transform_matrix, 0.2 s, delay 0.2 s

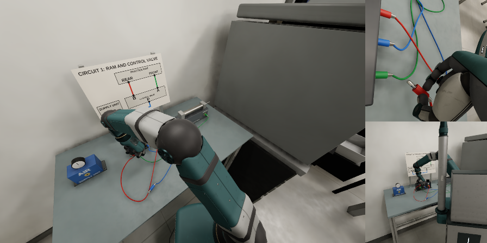R 346 431 95, -15 36 -92, -12 -93 -34, 2, tips 18 33 107, 19 56 108, 7 44 63. Base. Camera 22 174 658, 72 1 -69, 2 -100 0
matrix: 0.982 -0.118 -0.145 0.346 -0.059 -0.932 0.357 0.431 -0.178 -0.342 -0.923 0.095; gripper: 0.002; thumb: 0.018 0.033 0.107; index: 0.019 0.056 0.108; middle: 0.007 0.044 0.063
base: 0.000 0.000 0.000

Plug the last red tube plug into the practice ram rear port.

matrix: 0.985 -0.019 -0.170 0.407 0.067 -0.871 0.486 0.344 -0.157 -0.491 -0.857 0.095; gripper: 0.000; thumb: 0.020 0.051 0.097; index: 0.022 0.040 0.097
